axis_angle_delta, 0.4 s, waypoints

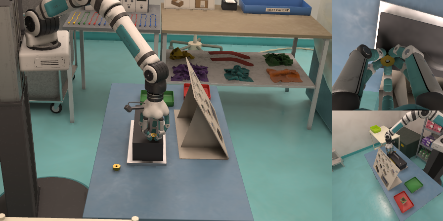R 467 -501 932, 0 0 -100, 78 63 -1, 21, tips 0 -19 147, 17 -7 147, 12 14 146, -10 15 146, -18 -4 146. Base. Camera 204 -1991 1802, 18 87 -45, 98 -18 4

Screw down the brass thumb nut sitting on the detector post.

position: 0.0 0.0 0.0; rotation: 0.00 -0.01 -1.00 46.6; gripper: 0.6; thumb: 0.0 2.3 -1.3; index: -3.0 1.0 -2.0; middle: -1.9 -2.1 -1.9; ring: 1.7 -2.4 -1.9; little: 2.9 0.6 -1.9
base: 0.0 0.0 0.0
